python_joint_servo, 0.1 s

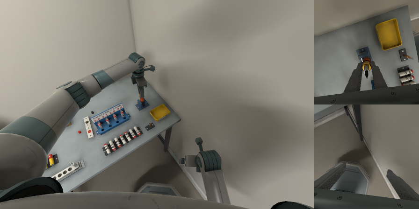R joints -20 3 -14 129 -4 -97 10, 328 -173 37, 21 1 -98, 5 -100 0, 128. L joints 59 20 -66 67 59 -88 161, 706 162 138, 0 0 -100, -87 -50 0, 27. Torso joints 930. Base. Camera 128 7 826, 59 5 -81, 9 -100 0
right.servo_j([-0.351, 0.055, -0.245, 2.257, -0.072, -1.694, 0.176])
right.gripper.move(0.128)
left.servo_j([1.029, 0.354, -1.156, 1.164, 1.029, -1.544, 2.801])
left.gripper.move(0.027)
torso.move(0.930)
base.move(0.000, 0.000, 0.000)

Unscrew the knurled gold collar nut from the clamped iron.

left.servo_j([1.029, 0.354, -1.156, 1.162, 1.029, -1.544, 2.800])
left.gripper.move(0.038)
